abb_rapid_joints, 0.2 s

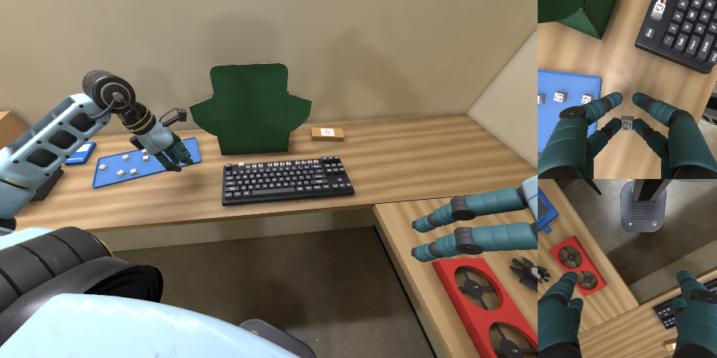R joints 118 51 -72 127 129 -108 -5, 284 -150 1255, 0 0 -100, 0 100 0, 112, tips 19 -66 131, 19 66 131, -19 66 131, -19 -66 131. L joints -33 70 47 119 -93 93 -113, 386 415 1074, 23 -18 -96, -62 -78 0, 10, tips 19 13 131, 19 -13 131, -19 -14 132, -19 14 131. Torso joints 779. Base. Camera 122 33 1475, 58 27 -77, 42 -91 0
T_ROB_R: MoveAbsJ [117.6,51.0,-72.4,127.1,129.2,-108.2,-4.5], vmax, fine, tool0;
T_ROB_R: g_MoveTo 111.7;
T_ROB_R: Set_thumb [18.6,-65.9,131.1];
T_ROB_R: Set_index [18.6,65.8,131.2];
T_ROB_R: Set_middle [-18.6,65.7,131.2];
T_ROB_R: Set_ring [-18.6,-65.7,131.2];
T_ROB_L: MoveAbsJ [-32.9,69.6,46.7,119.3,-92.8,92.6,-112.9], vmax, fine, tool0;
T_ROB_L: g_MoveTo 10.3;
T_ROB_L: Set_thumb [18.6,13.3,130.7];
T_ROB_L: Set_index [18.6,-13.2,130.9];
T_ROB_L: Set_middle [-18.6,-14.2,131.8];
T_ROB_L: Set_ring [-18.6,14.0,131.1];
Set_torso [779.0];
Set_base [0.0,0.0,0.0];

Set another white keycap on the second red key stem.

T_ROB_R: MoveAbsJ [117.5,51.1,-72.4,127.2,129.2,-108.2,-4.6], vmax, fine, tool0;
T_ROB_R: Set_thumb [18.6,-65.8,131.2];
T_ROB_R: Set_index [18.6,65.7,131.2];
T_ROB_L: MoveAbsJ [-30.8,91.3,33.3,117.2,-80.5,75.1,-113.5], vmax, fine, tool0;
T_ROB_L: Set_thumb [18.6,13.4,130.8];
T_ROB_L: Set_index [18.6,-13.2,130.8];
T_ROB_L: Set_middle [-18.6,-11.2,130.8];
T_ROB_L: Set_ring [-18.6,11.0,130.2];
Set_base [0.1,0.1,0.0];
